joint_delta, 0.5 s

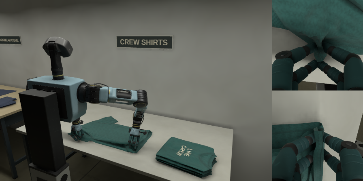R joints 76 54 -123 84 99 -66 -151, 344 -344 42, -41 0 -91, -91 4 41, 0, tips 18 -4 131, 19 9 132, -19 10 133, -19 -4 130. L joints 70 36 -124 110 -127 56 6, 303 137 19, -1 0 -100, 9 -100 0, 1, tips 19 10 129, 19 -7 128, -19 -5 128, -19 5 127. Torso joints 831. Base. Camera -794 -880 865, 87 39 -30, 40 -92 -2

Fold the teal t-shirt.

R515600525640407500569500t500528481i500459468m500458468r500535472 L550530523558628544441499t500479488i500530479m500527480r500472480 T501 B500500500
